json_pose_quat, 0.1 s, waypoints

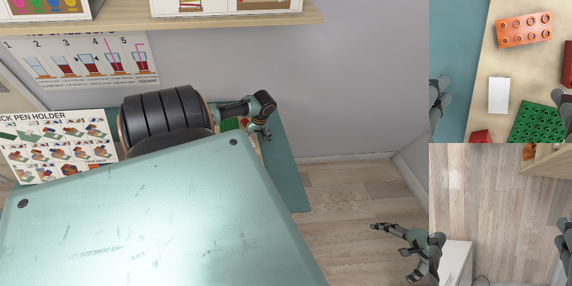R 623 -43 886, -1 4 -100, 11 99 4, 126, tips 0 -75 146, 12 74 147, -12 74 147. L 405 491 854, 1 0 -100, -100 7 -1, 121, tips 0 70 146, 12 -68 147, -12 -68 147. Base. Head 71 55. Camera 78 70 1581, 18 53 -82, 94 -33 0
{"right": {"position": [0.623, -0.043, 0.886], "rotation": [0.005, -0.053, -0.998, -0.019], "gripper": 0.126, "thumb": [0.000, -0.075, 0.146], "index": [0.012, 0.074, 0.147], "middle": [-0.012, 0.074, 0.147]}, "left": {"position": [0.405, 0.491, 0.854], "rotation": [0.002, -0.681, 0.732, -0.002], "gripper": 0.121, "thumb": [0.000, 0.070, 0.146], "index": [0.012, -0.068, 0.147], "middle": [-0.012, -0.068, 0.147]}, "base": [0.000, 0.000, 0.000], "head": [1.235, 0.968]}

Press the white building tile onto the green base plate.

{"left": {"position": [0.404, 0.498, 0.850], "rotation": [0.008, -0.681, 0.732, -0.010], "gripper": 0.103, "thumb": [0.000, 0.060, 0.145], "index": [0.012, -0.058, 0.146], "middle": [-0.012, -0.058, 0.146]}, "base": [0.000, 0.000, -0.001], "head": [1.231, 0.967]}
